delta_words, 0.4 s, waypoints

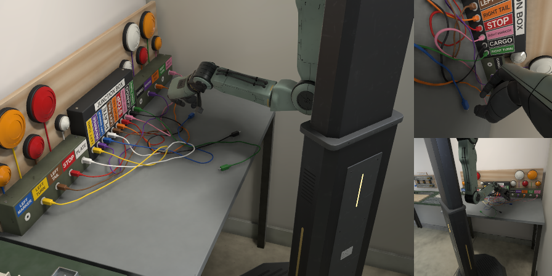R -80 814 1513, 22 77 60, -94 -1 35, 10, tips 20 35 149, 21 77 150, 8 52 89, -13 49 79. Base. Camera 880, -1 54 84, 100 1 0

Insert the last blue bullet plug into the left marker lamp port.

R right 11 down 3 away 12 cw 5 tipright 1 open 1t500500500i500500500m500500500r500500500 B500500500
